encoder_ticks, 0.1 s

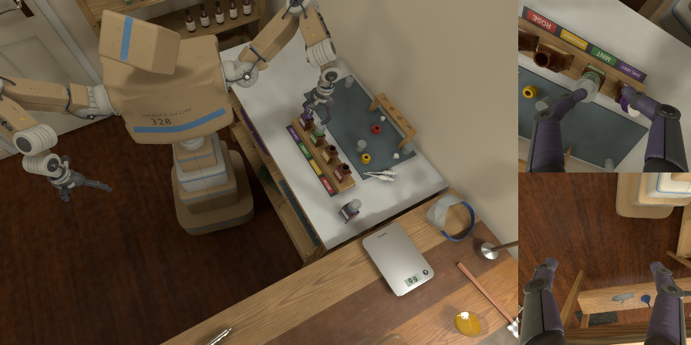R joints -13 140 24 126 -58 37 65, 301 -363 185, 0 0 -100, 0 100 0, 126, tips 0 -74 146, 0 74 147. L joints 30 131 -28 121 -69 37 151, 201 523 186, 9 -8 -99, -74 -67 -1, 48, tips 0 32 146, 0 -32 146. Torso joints 475. Base. Camera 823 144 1145, -42 10 -90, 25 97 -1
1895,3641,2316,3479,1391,2474,2783,126,0,-74,146,0,74,147,2394,3544,1733,3421,1266,2472,3771,48,0,32,146,0,-32,146,475,0,0,2048

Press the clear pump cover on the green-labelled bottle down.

1895,3642,2316,3478,1392,2474,2783,126,0,-74,146,0,74,147,2394,3531,1722,3424,1270,2456,3773,48,0,32,146,0,-32,146,475,0,0,2048
